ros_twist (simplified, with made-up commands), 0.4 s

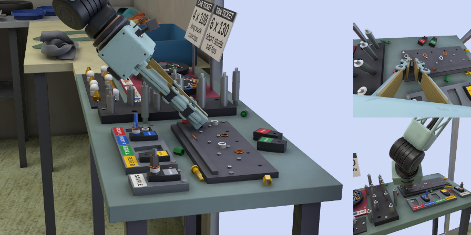R 767 -528 840, -19 -68 -71, -96 27 0, 14. Camera -410 -229 1208, 93 -20 -29, -21 -98 0

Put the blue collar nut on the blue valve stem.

twist: {linear: {x: -0.005, y: 0.019, z: 0.061}, angular: {x: 0.15, y: 0.16, z: -0.11}}
gripper: {position: 0.011}
